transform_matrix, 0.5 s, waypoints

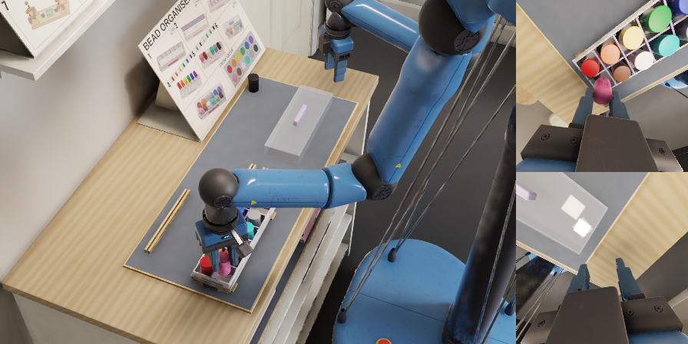R 404 -215 81, 0 0 -100, 70 -71 0, 46. L 405 475 91, 0 0 -100, -71 -71 0, 29. Base. Camera -40 1305 1344, 28 -63 -72, -92 -40 -1
right matrix: 0.710 0.704 -0.003 0.404 0.704 -0.710 -0.002 -0.215 -0.003 0.000 -1.000 0.081; gripper: 0.046
left matrix: 0.707 -0.707 -0.004 0.405 -0.707 -0.707 -0.001 0.475 -0.002 0.003 -1.000 0.091; gripper: 0.029
base: 0.000 0.000 0.000

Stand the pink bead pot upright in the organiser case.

right matrix: 0.713 0.701 0.000 0.404 0.701 -0.713 -0.001 -0.216 -0.001 0.001 -1.000 0.081
left matrix: 0.707 -0.707 -0.004 0.405 -0.707 -0.707 -0.002 0.475 -0.002 0.004 -1.000 0.056; gripper: 0.000
